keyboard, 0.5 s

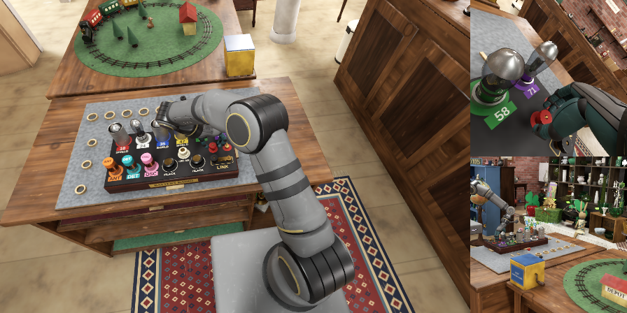R -77 639 479, 0 100 1, 96 0 29, 32, tips 12 17 104, 18 62 106, 3 61 105. Base. Head -9 56. Camera 724, 0 83 56, 100 0 0

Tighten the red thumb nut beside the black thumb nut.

> a1 r1 q56 x1
